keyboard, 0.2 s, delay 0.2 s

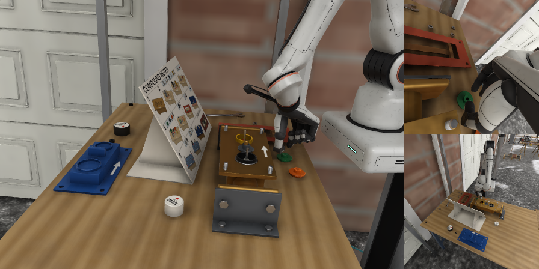R 297 481 1011, 0 100 0, 67 0 74, 14, tips 24 41 155, 24 92 157, 9 62 105, -14 57 94, -31 55 85. Base. Camera 516, 2 40 92, 100 -6 0

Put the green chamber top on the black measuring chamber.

> d1 f5 x1
